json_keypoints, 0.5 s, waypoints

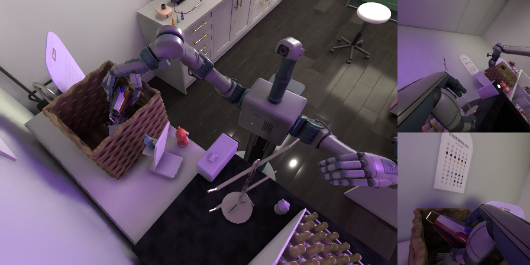R 582 -326 1597, 63 2 -78, 53 -74 41, 45, tips 16 14 122, 21 74 123, 4 74 123, -12 74 119, -28 76 107. L 429 257 1561, 39 -67 -63, -40 49 -77, 50, tips 15 -15 122, 21 -80 123, 4 -80 123, -13 -81 119, -28 -82 106. Camera 769 135 2111, -38 -33 -86, -59 81 -5
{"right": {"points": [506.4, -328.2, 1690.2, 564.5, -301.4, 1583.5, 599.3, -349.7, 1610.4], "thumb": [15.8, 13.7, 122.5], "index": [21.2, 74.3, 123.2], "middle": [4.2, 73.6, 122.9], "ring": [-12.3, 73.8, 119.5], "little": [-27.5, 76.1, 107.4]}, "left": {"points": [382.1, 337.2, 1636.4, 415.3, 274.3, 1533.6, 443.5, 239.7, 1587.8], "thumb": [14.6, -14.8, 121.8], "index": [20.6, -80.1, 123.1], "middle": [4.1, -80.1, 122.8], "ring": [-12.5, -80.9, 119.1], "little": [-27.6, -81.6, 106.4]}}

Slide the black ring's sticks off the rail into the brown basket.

{"right": {"points": [520.3, -337.4, 1666.8, 577.7, -323.6, 1559.4, 604.6, -360.7, 1580.9], "thumb": [13.6, 30.7, 119.5], "index": [21.0, 64.8, 122.1], "middle": [4.4, 69.9, 122.3], "ring": [-13.3, 72.8, 119.5], "little": [-26.8, 74.9, 107.6]}, "left": {"points": [382.0, 338.1, 1636.2, 415.2, 275.2, 1533.3, 443.4, 240.5, 1587.8], "thumb": [14.6, -14.7, 121.8], "middle": [4.5, -80.1, 123.0], "ring": [-12.4, -81.2, 119.7], "little": [-27.7, -81.8, 106.6]}}
